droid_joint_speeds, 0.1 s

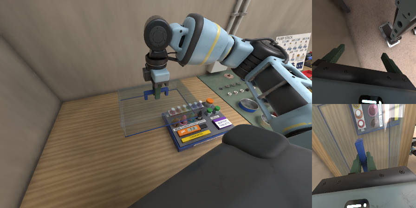R joints 127 43 -81 107 100 -102 -13, 483 -195 996, 0 0 -100, -98 19 0, 16. L joints -16 8 -5 66 -56 0 -156, 1 290 350, 33 -2 -94, -63 -75 -21, 110. Torso joints 366. Base. Camera 200 -39 1269, 62 -33 -71, -48 -88 0

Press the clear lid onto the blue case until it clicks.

[-0.04, 0.66, 0.13, 0.50, 0.09, -0.08, -0.15, 0.92, 0.00, 0.00, 0.00, 0.00, 0.00, 0.00, 0.00, 0.00, 0.000, 0.000, 0.000, 0.00]
